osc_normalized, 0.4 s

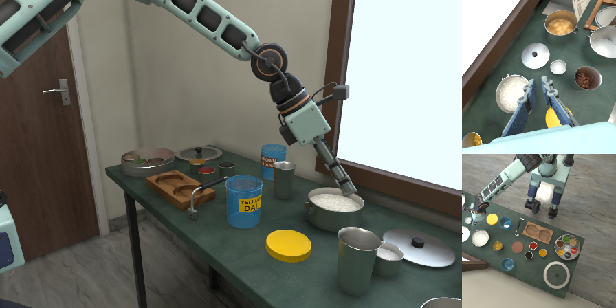R 606 -367 143, 36 -44 -82, -77 -63 0, 16. Camera 76 -593 375, 66 69 -31, 72 -69 0

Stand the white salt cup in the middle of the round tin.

[0.050, -0.441, -0.240, -0.006, 0.001, -0.201, 0.77]
